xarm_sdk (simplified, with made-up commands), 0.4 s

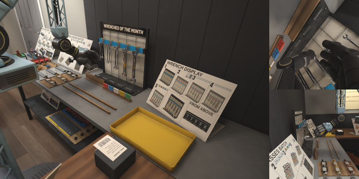R 628 -8 1020, 76 -15 -63, 61 48 62, 14, tips 0 -10 175, 30 30 180, 0 27 179, -30 29 180. Camera -171 -827 1437, 75 46 -48, 53 -84 3
arm.set_servo_cartesian([628.2, -7.8, 1019.9, 135.3, 27.4, 103.8])
arm.set_gripper_position(79)
arm.move_thumb(0.0, -10.3, 174.7)
arm.move_index(30.3, 29.6, 180.2)
arm.move_middle(0.0, 27.1, 178.5)
arm.move_ring(-30.3, 28.5, 179.6)

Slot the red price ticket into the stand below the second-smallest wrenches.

arm.set_servo_cartesian([619.0, -43.3, 1003.4, 142.4, 15.4, 96.9])
arm.set_gripper_position(77)
arm.move_thumb(0.0, -10.2, 174.8)
arm.move_index(30.3, 27.1, 178.8)
arm.move_middle(0.0, 26.4, 178.1)
arm.move_ring(-30.3, 27.1, 178.8)
